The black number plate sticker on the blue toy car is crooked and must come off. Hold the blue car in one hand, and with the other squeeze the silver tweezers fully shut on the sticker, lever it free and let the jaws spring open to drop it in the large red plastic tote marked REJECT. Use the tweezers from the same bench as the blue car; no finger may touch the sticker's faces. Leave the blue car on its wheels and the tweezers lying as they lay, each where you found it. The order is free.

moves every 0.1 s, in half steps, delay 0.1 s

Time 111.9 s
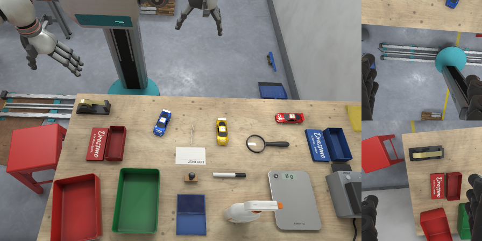C562 R402645380500600500600500498126t500425645i523574647m500574647r477574647e335601428 L522635421500600500400500502126t500576645i523426647m500426647r477426647e556601493

hold
Li500498499r500498499
Li500490495r500490495
Li500486493r500486493
Li500480489r500480489
Li500484491r500484491
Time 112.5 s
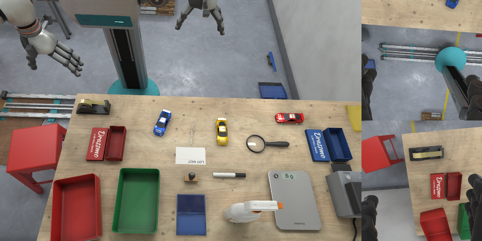C562 R402645380500600500600500498126t500425645i523574647m500574647r477574647e335602428 L522635421500600500400500502126t500576645i523416642m500426647r477416642e556601493

Li500487491r500487491
Li500491492r500491492
hold
Lt500499500m500501500
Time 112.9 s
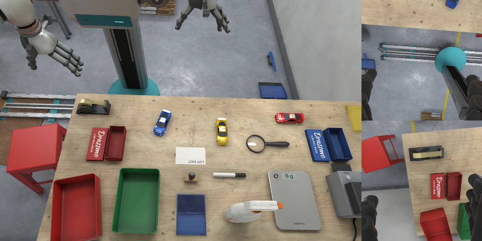C562 R402645380500600500600500498126t500425645i523574647m500574647r477574647e335601428 L522635421500600500400500502126t500576645i523401632m500426647r477401632e556601493

Rt500506500i500494500m500494500r500494500 Lt500494500m500506500
R500498500t500511500i500489500m500489500r500489500 L500498500t500488500m500512500
Rt500511500i500489500m500489500r500489500 Lt500488500m500512500
Rt500510499i500490499m500490499r500490499 Lt500490500m500511500
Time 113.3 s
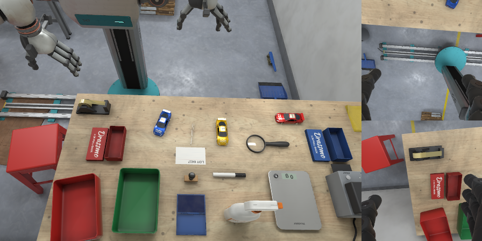C562 R402645380500600500600500498116t500432646i523566647m500566647r477566647e335601428 L522635421500600500400500502116t500568645i523398629m500435647r477398629e556601493

Rt500507499i500489499m500489499r500489499 Lt500492500m500511500
Rt500506500i500489500m500489500r500489500 Lt500494500m500511500
Rt500506500i500488500m500488500r500488500 Lt500494500m500511500
Rt500507500i500487500m500487500r500487500 Lt500494499m500511498
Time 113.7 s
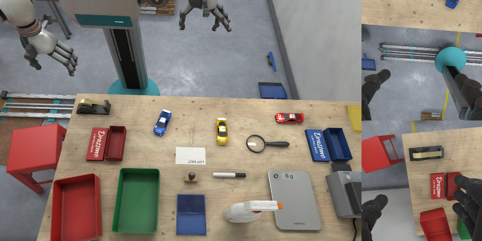C562 R402645380500600500600500498095t500440645i523553647m500553647r477553647e335601428 L522635421500600500400500502094t500559646i523398629m500448647r477398629e556601493

Rt500508500i500488500m500488500r500488500 Lt500493499m500511494
Rt500509500i500488500m500488500r500488500 Lt500492499m500512489
Rt500509499i500488500m500488500r500488500 Lt500491500m500513486
Rt500510500i500488500m500488500r500488500 Lt500491497m500511489
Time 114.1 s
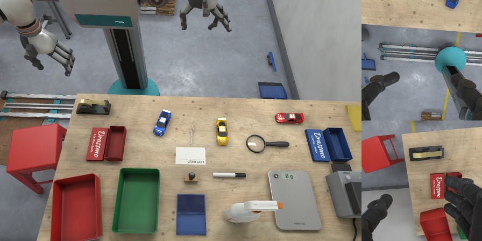C562 R402645380500600500600500498073t500448645i523539647m500539647r477539647e335601428 L522635421500600500400500502071t500552645i523398629m500463639r477398629e556601493

Rt500511500i500488500m500488500r500488500 Lt500491494m500510494
Rt500511500i500488500m500488500r500488500 Lt500491491m500510498
Rt500511500i500488500m500488500r500488500 Lt500490488m500506499
Rt500512500i500495500m500495500r500495500 Lt500488488m500505499
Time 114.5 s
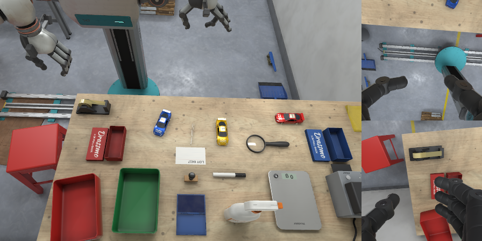C562 R402645380500600500600500498048t500459645i523525647m500525647r477525647e335601428 L522635421500600500400500502048t500540639i523398629m500475631r477398629e556601493

Rt500512500i500495500m500495500r500495500 Lt500490492
Rt500512500i500497500m500497500r500497500 Lt500492496m500502500
Rt500513500 Lt500494499
Rt500504499i500497500m500497500r500497500 Lt500495500
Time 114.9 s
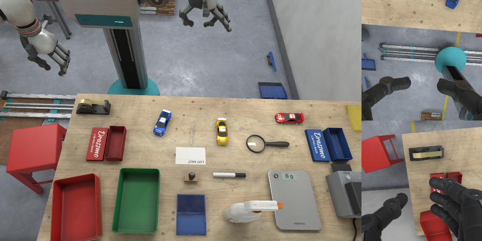C562 R402645380500600500600500498030t500472645i523519647m500519647r477519647e335601428 L522635421500600500400500502033t500529628i523398629m500478630r477398629e556601493

Rt500513496i500492498m500492498r500492498 Lt500495500m500501499
Rt500504500i500499500m500499500r500499500 Lt500493498i500501502m500506497r500501502
Rt500509498i500497499m500497499r500497499 Lt500501500i500499500m500501500r500499500
Rt500514495i500495498m500495498r500495498 Lt500498499i500502502m500506498r500502502
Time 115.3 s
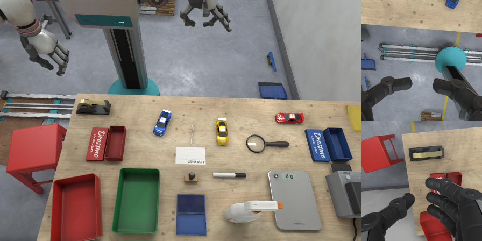C562 R402645380500600500600500498016t500481644i523515646m500515646r477515646e335601428 L522635421500600500400500502024t500523628i523397629m500481629r477397629e556601493

Rt500499501i500503501m500503501r500503501 Lt500500501i500501500m500497502r500501500
Ri500504501m500504501r500504501
Li500498499r500498499
hold
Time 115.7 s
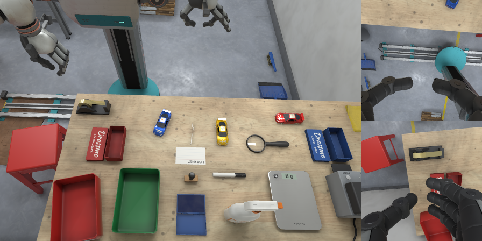C562 R402645380500600500600500498015t500483644i523516646m500516646r477516646e335601428 L522635421500600500400500502025t500523629i523399630m500480630r477399630e556601493

hold
B500503500
B500511500
B500522500
B500533499
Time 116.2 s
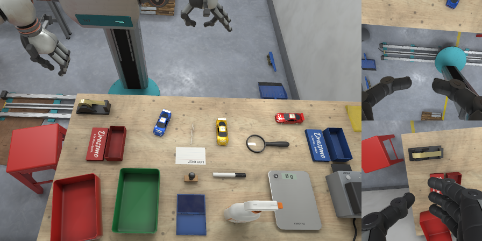C562 R403645380500600500600500498019t500481645i523518646m500518646r477518646e337601428 L522635421500600500400500502026t500523629i523397629m500479631r477397629e558601493

B500542499
B500550499
B500557499
B499562499
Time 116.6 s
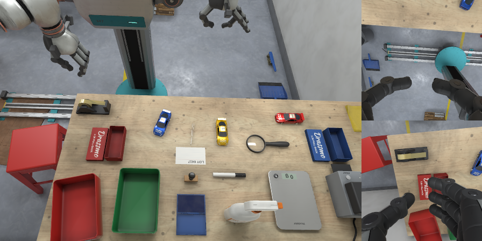C562 R421645380500600500600500498019t500481645i523518646m500518646r477518646e354601428 L541635420500600500400500502026t500523629i523397629m500479631r477397629e575601492

B499564499
B500565499
B500564499
B499561499
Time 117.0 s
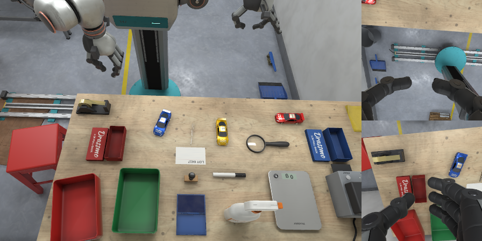C562 R449645380500600500600500497019t500481645i523518646m500518646r477518646e382601428 L569635420500600500400500502026t500523629i523397629m500479631r477397629e604601491

B499556499
B500550499
B500542500
B499534500
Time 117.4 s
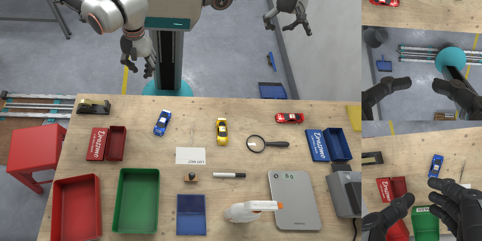C562 R474645379500600500600500497019t500481645i523518646m500518646r477518646e408601427 L595635419500600500400500503026t500523629i523397629m500479631r477397629e629601490

B499524499
B500513499
hold
hold
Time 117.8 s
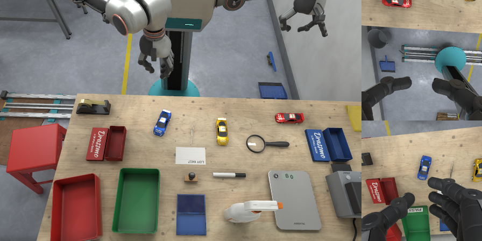C562 R486645379500600500600500497019t500481645i523518646m500518646r477518646e419601427 L606635418500600500400500503026t500523629i523397629m500479631r477397629e640601490

hold
hold
hold
B500500500
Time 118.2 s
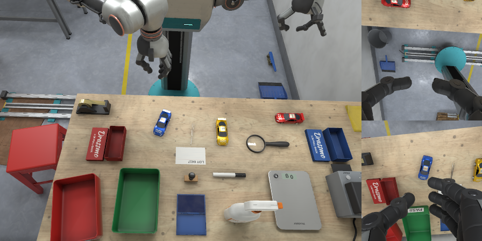C562 R484645379500600500600500497019t500481645i523518646m500518646r477518646e418601427 L604635418500600500400500503026t500523629i523397629m500479631r477397629e640601490

R502500500500498498500
R505502503501494494500
R517504508503486486500e492502500
R530502513503478478500e485504501
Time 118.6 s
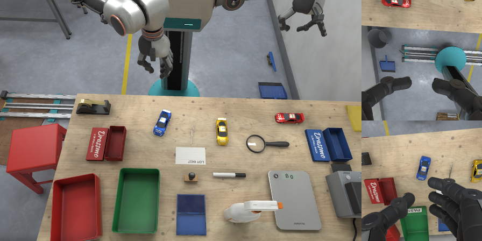C562 R486645380502600500600498499019t500481645i523518646m500518646r477518646e418602427 L605635418500600500400500503026t500523629i523397629m500479631r477397629e640601490

R541500517504472472500e482508500
R548496523504466464500e478510497
R556490527502462455500e472512498
R561480532500460447500e466516498
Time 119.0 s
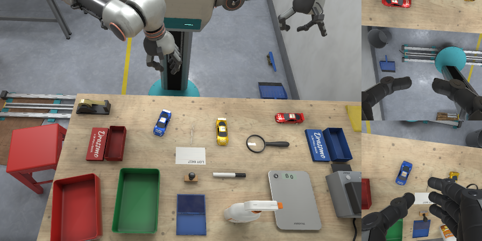C562 R495645384522597506595477520019t500481645i523518646m500518646r477518646e415603427 L605635418500600500400500503026t500523629i523397629m500479631r477397629e640601490

R566468533497460440500e461520500
R565452531494462433500e459522499
R560438526489468428500e455524500
R552428516484478423500e450526503
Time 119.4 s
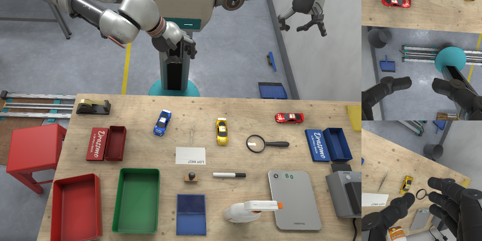C562 R510637391558580516567442546019t500481645i523518646m500518646r477518646e407607427 L605635418500600500400500503026t500523629i523397629m500479631r477397629e640601490

R539418500482488422500e448530505
R520414482480502426500e447532507
R502422462477516429500e444534510
R482436441477528439500e442536512
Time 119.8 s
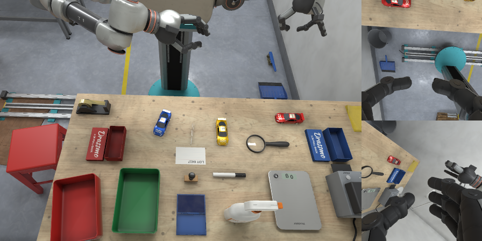C562 R519619391591540514524424561019t500481645i523518646m500518646r477518646e397612428 L605635418500600500400500503026t500523629i523397629m500479631r477397629e640601490

R464462422479542454500e444538512
R448494411487552468500e444542514
R434512401500556482500e450542513
R429506394524556485500e463538508
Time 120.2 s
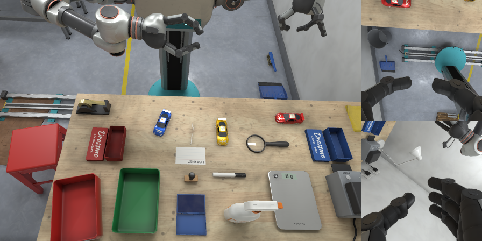C562 R513610375598506483516428567019t500481645i523518646m500518646r477518646e385619431 L605635418500600500400500503026t500523629i523397629m500479631r477397629e640601490

R429498396546554479500e478538499
R430508409560548480500e484538497
R432528428567538484500e487538495
R440552456570528491500e487540495
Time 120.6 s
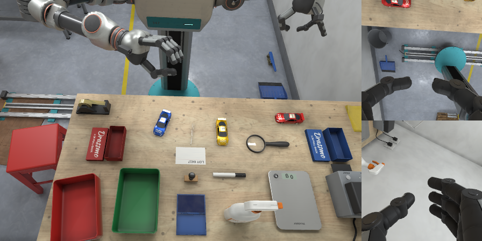C562 R497611352586505448526410534019t500481645i523518646m500518646r477518646e380626432 L605635418500600500400500503026t500523629i523397629m500479631r477397629e640601490

R443564481563520502500e486534499
R439570505551510518500e483530504
R435566524536498531500e479524510
R438558541525484534500e479522512
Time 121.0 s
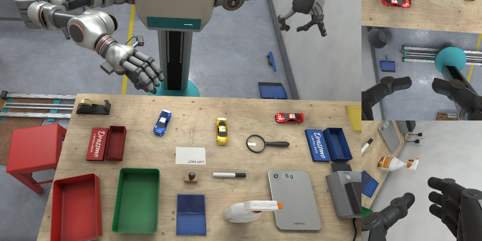C562 R483625347577532444529405486019t500481645i523518646m500518646r477518646e376633432 L605635418500600500400500503026t500523629i523397629m500479631r477397629e640601490

R445550555519476533500e481520510
R451542565516470530500e483516511
R456532568515464526500e485514511
R460522569512464521500e488510510
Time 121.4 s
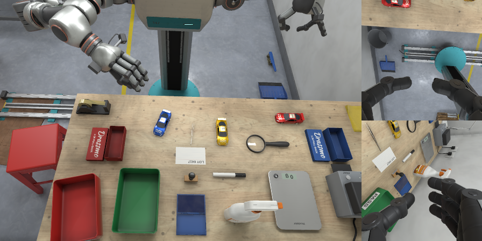C562 R471637359573557463554418480019t500481645i523518646m500518646r477518646e371638435 L605635418500600500400500503026t500523629i523397629m500479631r477397629e640601490

R465516566511464517500e490508508
R470512561508466512500e493510505
R474508552506470510500e492508507
R479504538505476507500e495504505
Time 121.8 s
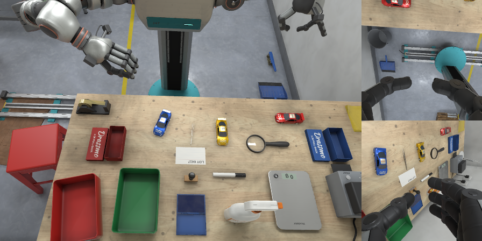C562 R463641374572568487567427491019t500481645i523518646m500518646r477518646e368641437 L605635418500600500400500503026t500523629i523397629m500479631r477397629e640601490

R486500528503484505500e498504502
R492500517502490502500
R497500505
hold
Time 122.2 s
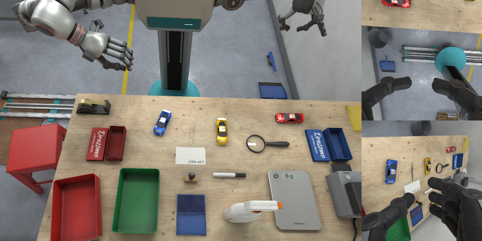C562 R459642382571571498571429499019t500481645i523518646m500518646r477518646e367642438 L605635418500600500400500503026t500523629i523397629m500479631r477397629e640601490

hold
hold
hold
hold
L501500504500500502500
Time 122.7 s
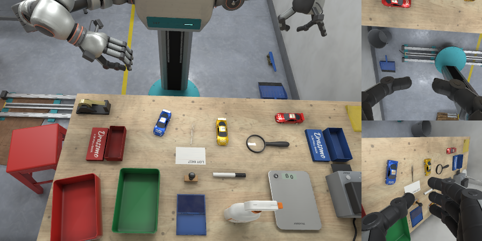C562 R459642381571571499571429499019t500481645i523518646m500518646r477518646e368642438 L605635418500600500400500503026t500523629i523397629m500479631r477397629e640601490

L506502511501500504500
L509504516501500506500e509512516
L510508521502500509500e511514523
L508508526502500511500e517522524
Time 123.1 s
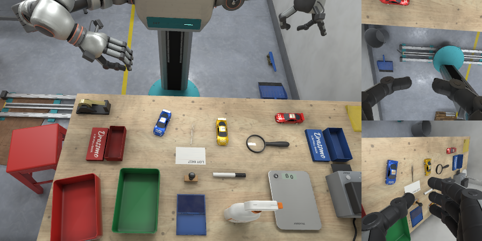C562 R459642381571571499571429499019t500481645i523518646m500518646r477518646e368642438 L606636421496600500400496503026t500523629i523397629m500479631r477397629e642603492

L510510531501502513500e521530527
L509514535502504517500e522538530
L506518538504504519500e524544530
L502520539503506521500e525548528
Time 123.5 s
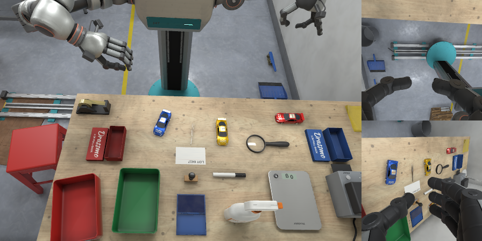C562 R459642381571571499571429499019t500481645i523518646m500518646r477518646e368642438 L608638428485599502401485505026t500523629i523397629m500479631r477397629e646609498

L496522538503510523500e525554524
L490524537505514526500e525560518
L484524537505516526500e525566510
L478524536505520526500e522568503
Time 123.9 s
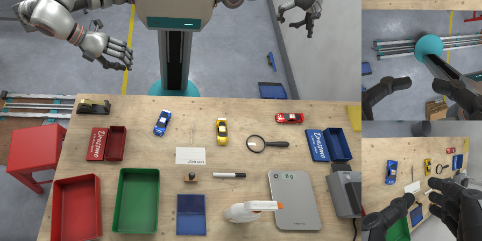C562 R459642382571571499571429499019t500481645i523518646m500518646r477518646e368642438 L606643437467594506407467512026t500523629i523397629m500479631r477397629e652622504

L470522532504524528500e520568494
L464518531502528527500e516570481
L460516532503534525500e514568472
L454514531503538523500e510562457
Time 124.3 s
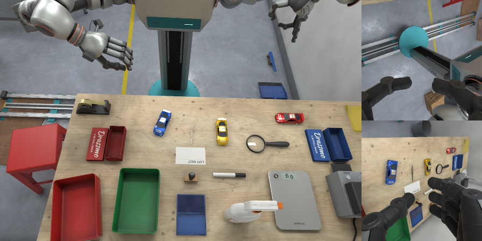C562 R459642382571571499571429499019t500481645i523518646m500518646r477518646e368642438 L598648445451586516419448529026t500523629i523397629m500479631r477397629e656637502

L450514524502538519500e507560442
L445522508501538513500e500560418
Re502498500 L438534486498536502500e490556389
L427544469494532490500e478542370
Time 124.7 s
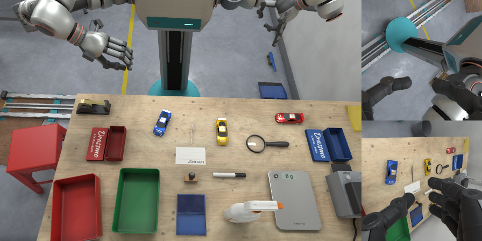C562 R459642382571571499571429499019t500481645i523518646m500518646r477518646e368642438 L587652449448579531437440549026t500523629i523397629m500479631r477397629e657651489

L418542463489528483500e465522363
L414536464486526479500e454502367
L415528461484518478500e444486373
L411520439486504479500e435470385
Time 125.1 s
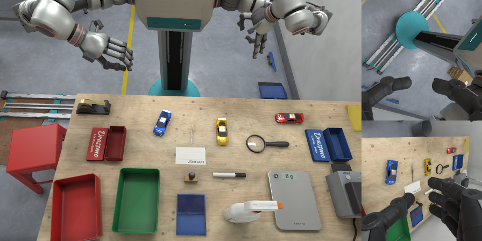C562 R459642381571571499571429499019t500481645i523518646m500518646r477518646e368642438 L569661441467588534442453567026t500523629i523397629m500479631r477397629e650656460

L407518410494484482500e428456398
L411520386498466483500e431454415
L419522375498456483500e430450429
L431524378494454480500e433446442
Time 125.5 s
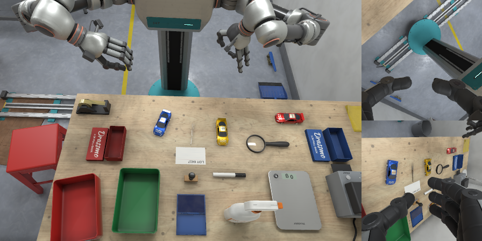C562 R459642381571571499571429499019t500481645i523518646m500518646r477518646e368642438 L549665420478594527427465559026t500523629i523397629m500479631r477397629e634648436

L443526389490456479500e438446456
L455526398488460481500e440450464
L467522407486462480500e446452474
L480518416484466482500e453454481
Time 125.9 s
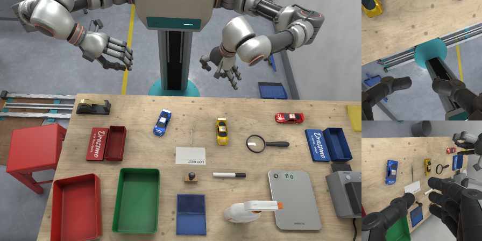C562 R459642381571571499571429499019t500481645i523518646m500518646r477518646e368642438 L537671396487598516408482535026t500523629i523397629m500479631r477397629e618636424

L490514426483472484500e462462487
L495508439485476486500e471468493
L498504452486482491500e477476495
L502504466489486493500e484486497
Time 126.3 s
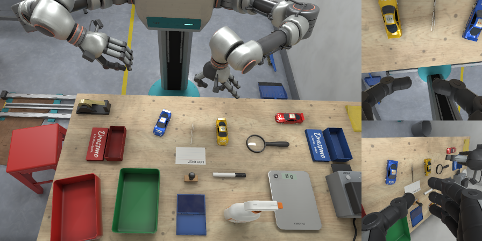C562 R459642381571571499571429499019t500481645i523518646m500518646r477518646e368642438 L535674381498600504401497517026t500523629i523397629m500479631r477397629e608627421

L502502480495492497500e492490500
hold
hold
hold
